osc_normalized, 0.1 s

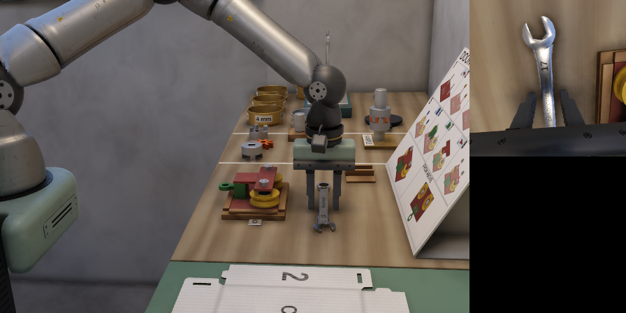R 215 -538 14, 0 0 -100, 2 100 0, 34. Camera -811 -531 459, 94 14 -32, 14 -99 -4

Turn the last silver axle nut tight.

[0.000, 0.000, 0.079, 0.000, 0.000, 0.000, 0.38]
